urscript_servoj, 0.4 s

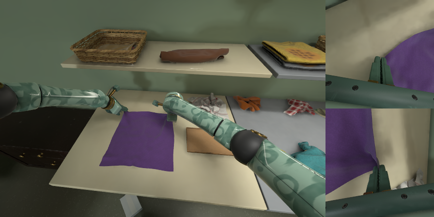R joints 63 -1 -71 55 52 -81 -9, 617 4 864, 48 0 -87, 87 1 48, 2. L joints 92 40 -128 71 118 -18 158, 628 279 868, 49 -32 -81, -66 -74 -11, 1. Torso joints 367. Base. Head 6 46. Camera 137 8 1404, 69 7 -72, 10 -99 0
servoj([1.0975, -0.0185, -1.2411, 0.9656, 0.9012, -1.4193, -0.1627]) # right
rq_move(251) # right
servoj([1.6017, 0.6966, -2.2276, 1.2306, 2.0650, -0.3193, 2.7630]) # left
rq_move(252) # left
set_torso([0.367])
set_base([0.000, 0.000, 0.0000])
set_head([0.1007, 0.8000])

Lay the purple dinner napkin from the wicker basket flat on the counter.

servoj([1.0969, -0.0395, -1.2491, 0.8937, 0.8825, -1.3550, -0.2023]) # right
rq_move(249) # right
servoj([1.6593, 0.5920, -2.3963, 1.2000, 1.9847, -0.2565, 2.9374]) # left
rq_move(254) # left
set_base([0.000, 0.000, -0.0004])
